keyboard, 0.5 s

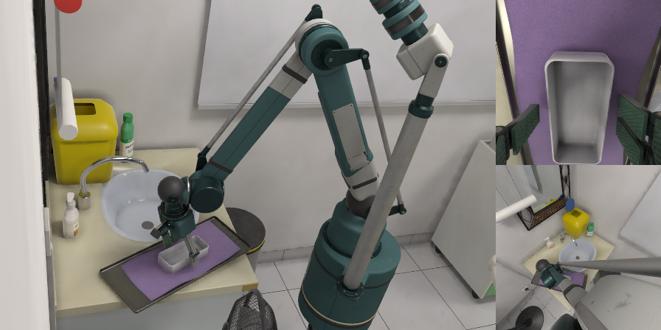R -3 1292 1333, 19 97 18, -70 0 71, 108. Camera 1338, 10 56 82, 99 -17 0

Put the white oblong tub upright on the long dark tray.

> r38 z30
